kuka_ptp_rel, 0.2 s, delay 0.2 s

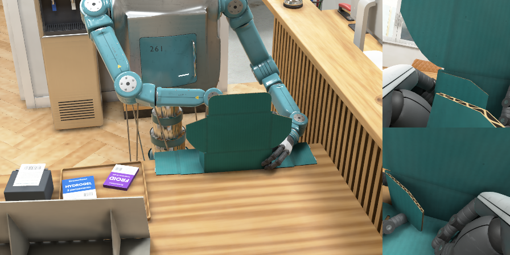R joints 53 -11 -85 70 15 -71 111, 433 191 815, -6 45 -89, 95 -25 -19, 0, tips 15 46 122, 22 50 125, 4 42 120. L joints 2 25 2 76 119 -46 -48, 471 259 815, 27 -84 -47, -93 -10 -36, 17, tips 16 -38 120, 21 -70 124, 4 -71 123. Torso joints 329. Base. Camera 1988 -225 1913, -84 14 -52, 17 99 -1

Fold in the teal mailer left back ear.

L: GRIP(24.0)
L: SET_thumb({thumb_x 0.1, thumb_y 3.6, thumb_z 1.3})
L: SET_index({index_x 0.0, index_y -1.1, index_z 0.3})
L: SET_middle({middle_x 0.0, middle_y -1.0, middle_z 0.6})
